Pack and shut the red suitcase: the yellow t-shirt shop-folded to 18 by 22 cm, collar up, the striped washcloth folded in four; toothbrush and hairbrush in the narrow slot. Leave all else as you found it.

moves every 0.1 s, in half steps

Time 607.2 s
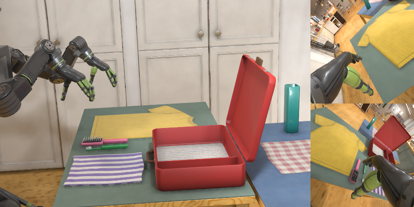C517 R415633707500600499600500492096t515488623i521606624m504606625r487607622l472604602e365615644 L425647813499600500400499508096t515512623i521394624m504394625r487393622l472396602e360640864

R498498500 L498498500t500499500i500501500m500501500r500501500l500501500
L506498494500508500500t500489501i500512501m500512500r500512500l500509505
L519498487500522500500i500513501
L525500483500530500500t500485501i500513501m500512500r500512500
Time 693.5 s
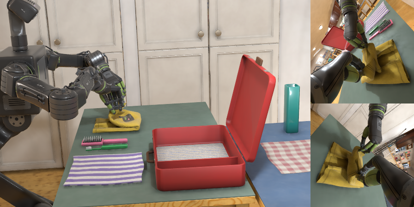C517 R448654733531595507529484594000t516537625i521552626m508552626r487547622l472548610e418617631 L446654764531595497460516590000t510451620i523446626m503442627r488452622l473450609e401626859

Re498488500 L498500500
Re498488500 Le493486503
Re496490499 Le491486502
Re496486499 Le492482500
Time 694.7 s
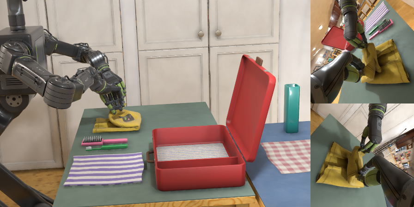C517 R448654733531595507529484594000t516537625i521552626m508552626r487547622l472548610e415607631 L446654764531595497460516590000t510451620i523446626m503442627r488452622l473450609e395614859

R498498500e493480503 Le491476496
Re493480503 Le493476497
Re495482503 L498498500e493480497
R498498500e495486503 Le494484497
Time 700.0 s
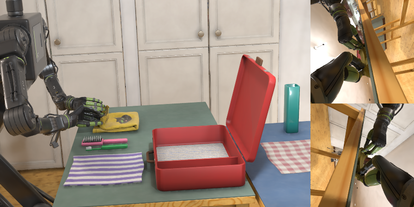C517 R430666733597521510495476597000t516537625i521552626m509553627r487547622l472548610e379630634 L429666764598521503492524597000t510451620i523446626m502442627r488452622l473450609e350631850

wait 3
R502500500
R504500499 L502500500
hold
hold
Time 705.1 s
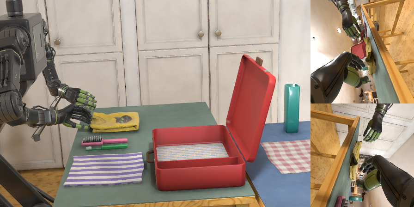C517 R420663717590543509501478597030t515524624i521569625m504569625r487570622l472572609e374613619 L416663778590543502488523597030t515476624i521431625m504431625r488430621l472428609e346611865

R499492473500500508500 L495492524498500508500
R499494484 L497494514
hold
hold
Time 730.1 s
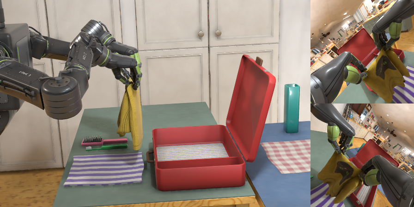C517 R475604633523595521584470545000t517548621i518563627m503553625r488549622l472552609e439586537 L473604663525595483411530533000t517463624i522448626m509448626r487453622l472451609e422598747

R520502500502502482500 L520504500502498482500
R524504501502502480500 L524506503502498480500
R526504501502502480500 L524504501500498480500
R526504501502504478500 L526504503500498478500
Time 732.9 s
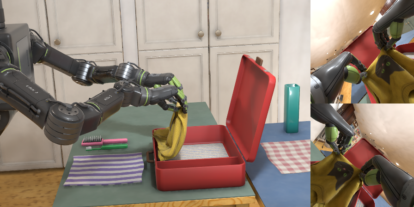C517 R515629635558579521568439541000t517548620i518563627m503553625r488549622l472552609e437606545 L513629665561578486428562531000t517463624i522448626m509448627r487453622l472451609e418615739

R518516500502500502500e508496510 L518518502500500502500
R510508500e505496505 L512510500500500502500
R502500498
hold
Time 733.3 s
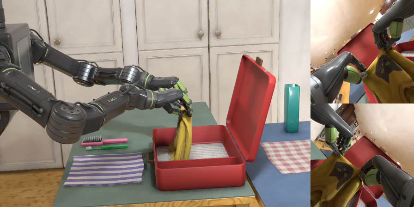C517 R518632635557579522569440541000t517548620i518563627m503553625r488549622l472552609e438606546 L516632665559579485427561531000t517463624i522448626m509448627r487453622l472451609e419615737

hold
hold
hold
hold
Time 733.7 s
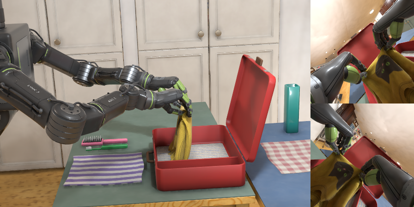C517 R517632635557579522568440541000t517548620i518563627m503553625r488549622l472552609e438606546 L516632665559579486427561531000t517463624i522448626m509448627r487453622l472451609e419615737

hold
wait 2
R495490495 L495490497
R493482493 L493484493
R494480491 L492480490
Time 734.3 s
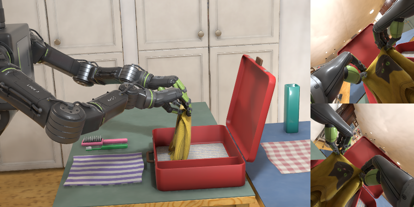C517 R517630635557579522568440541000t517548620i518563627m503553625r488549622l472552609e438605545 L516630665559579485427561531000t517463624i522448626m509448627r487453622l472451609e419615737

R492480490 L492480490
R492480490 L491480492
R492480490 L491482492
R489486496 L489486496
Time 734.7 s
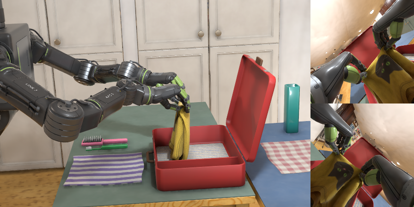C517 R516626633557579522568440541000t517548620i518563627m503553625r488549622l472552609e437603543 L514627663559579486427561531000t517463624i522448626m509448627r487453622l472451609e420614737

R486490497 L486490497
R484494499 L484494501
R484494499 L484494501
R484494499 L484492501
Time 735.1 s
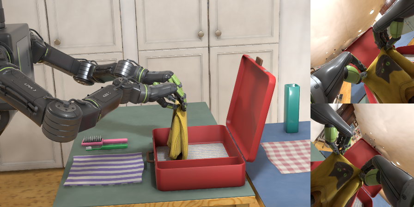C517 R513625632557579522569440541000t517548620i518563627m503553625r488549622l472552609e436603542 L511625662559579486427561531000t517463624i522448626m509448627r487453622l472451609e419614738

R484492499 L484492499
hold
hold
R498498500
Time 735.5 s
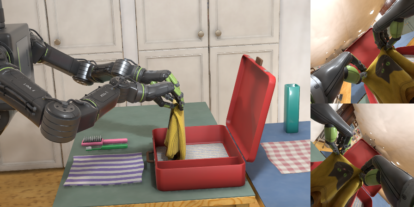C517 R511625632557579522569440541000t517548620i518563627m503553625r488549622l472552609e436603541 L510625662559579486427561531000t517463624i522448626m509448627r487453622l472451609e419615738

hold
hold
hold
hold
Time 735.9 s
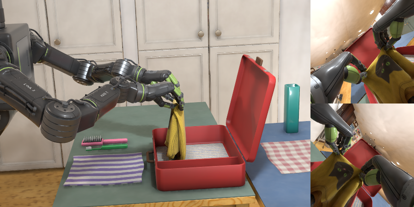C517 R511625632557579522569440541000t517548620i518563627m503553625r488549622l472552609e436603541 L510625662559579486427561531000t517463624i522448626m509448627r487453622l472451609e419615738

hold
hold
hold
R490500500 L490500500
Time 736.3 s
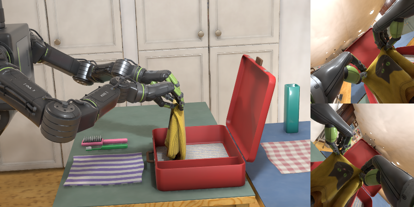C517 R511625632557579522569440541000t517548620i518563627m503553625r488549622l472552609e436603541 L510625662559579486427561531000t517463624i522448626m509448627r487453622l472451609e419615738

R484502499 L482502500e495498507
R480502498 L480502500
R480502498 L482502500
R482502498 L482504500
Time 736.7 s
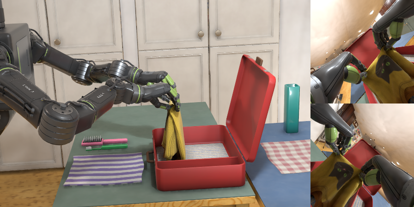C517 R508625632557579522568439541000t517548620i518563627m503553625r488549622l472552609e434604540 L507625662560579485427561531000t517463624i522448626m509448627r487453622l472451609e417615740

R484504499 L484504499
R490508500e500500500 L490508500
R496514499 L496514501
R500516500 L500518500
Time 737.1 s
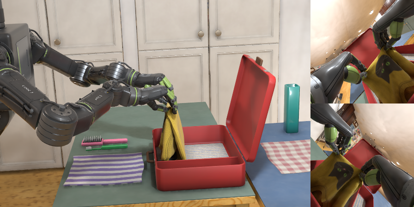C517 R506628632557579522568439541000t517548620i518563627m503553625r488549622l472552609e433604539 L504628662559579486427561531000t517463624i522448626m509448627r487453622l472451609e416617740

R502518500 L502518498
R506516499 L506516501
R512514500500500502500 L512514502
R516514501 L516514501500500502500
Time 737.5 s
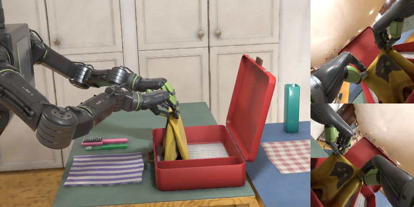C517 R507632632556580522569440541000t517548620i518563627m503553625r488549622l472552609e433606540 L506632662559579486427561531000t517463624i522448626m509448627r487453622l472451609e415618739

R516514501 L516514501
R514514501 L514514501
R514514501500500502500 L514514501502500502500
R515514499 L514514501
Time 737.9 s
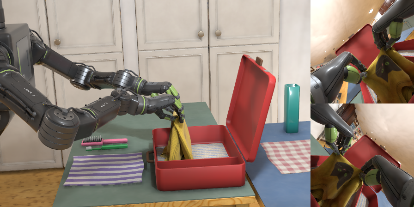C517 R511636632556580521569441541000t517548620i518563627m503553625r488549622l472552609e434608542 L510636662558580486426559532000t517463624i522448626m509448627r487453622l472451609e416619737

R516512499 L516512503
R516512499500500502500 L516512503500500502500
R516512501 L516510501
R516512501 L516510501
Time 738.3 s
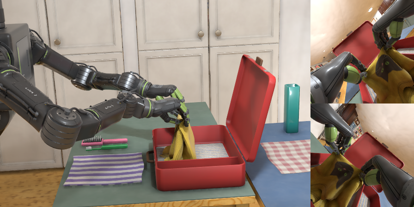C517 R515639632554581521570442541000t517548620i518563627m503553625r488549622l472552609e435608544 L514639662557581486425558532000t517463624i522448626m509448627r487453622l472451609e418619735

R516512501500502502500 L516512501
R516510501 L516512501500500502500
R516510501 L516510501
R516512499500500500500 L516512503
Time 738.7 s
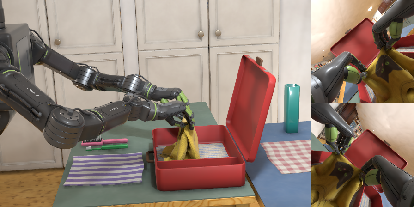C517 R519642633554582521571443541000t517548620i518563627m503553625r488549622l472552609e436609547 L518642662556582485424557532000t517463624i522448626m509448627r487453622l472451609e420619733

R516512499500500502500 L516514503500502502500
R514512501e510492510 L516514501
R514514501499500504500e510494512 L516512501500500502500
R516514499e509498514 L514514501499500504500
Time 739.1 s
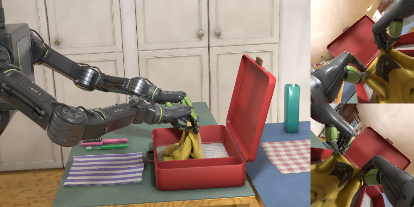C517 R523646633552583521572444542000t517548620i518563627m503553625r488549622l472552609e438608549 L522646663554582485424556532000t517463624i522448626m509448627r487453622l472451609e421618731

R516516499501500504500 L516514501501500504500
R516516501 L516516503501500504500
R514514501500500502500 L514516503
R514514501499500504500 L514514501500500502500
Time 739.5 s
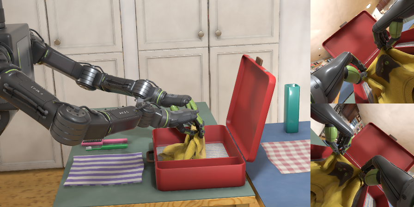C517 R526649633550584521573446541000t517548620i518563627m503553625r488549622l472552609e439609552 L525649663552584485422554532000t517463624i522448626m509448627r487453622l472451609e424618729

R514514501499500504500 L516514501499500504500
R516514501499500504500 L516514501499500504500
R516516499 L514516501499500504500
R514516501500500502500 L512516500
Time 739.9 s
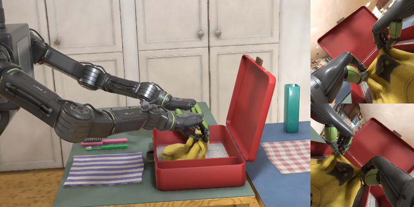C517 R531654633547586521575449542000t517548620i518563627m503553625r488549622l472552609e441608556 L529654663549586484421552532000t517463624i522448626m509448627r487453622l472451609e426616726

R510518500499500504500 L512516502502500502500
R510516500 L512516500501500504500
R512516500500500502500 L512516500
R512518500501500504500 L512518502500500502500
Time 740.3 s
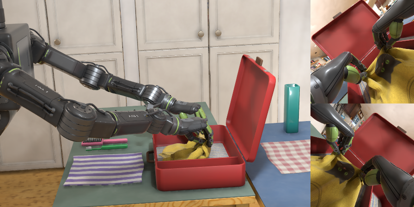C517 R533658633545587520576451542000t517548620i518563627m503553625r488549622l472552609e442609559 L532658663547587485419550532000t517463624i522448626m509448627r487453622l472451609e429616723

R512518500501500504500 L512518502499502504500
R512518500 L512516502
R512514500500500502500 L510514502500500502500
R506508501 L504508499
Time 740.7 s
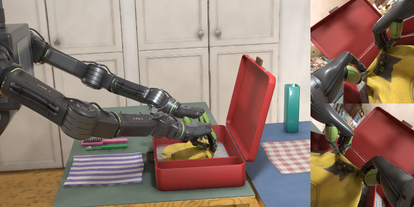C517 R536662634543588521577452542000t517548620i518563627m503553625r488549622l472552609e444609563 L535662664545588484419548533000t517463624i522448626m509448627r487453622l472451609e431614719

L500500500
R496498499
hold
hold
